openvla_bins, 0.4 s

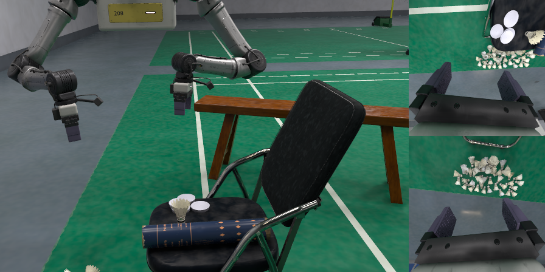R -433 -7 1332, 11 95 29, 36 23 -90, 94. L -81 -103 1528, -4 96 29, -18 28 -94, 94. Base. Camera 1139, -2 -94 -33

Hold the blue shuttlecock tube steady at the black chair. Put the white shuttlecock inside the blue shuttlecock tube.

128 128 128 128 128 128 255 128 128 128 128 128 128 255 128 82 128
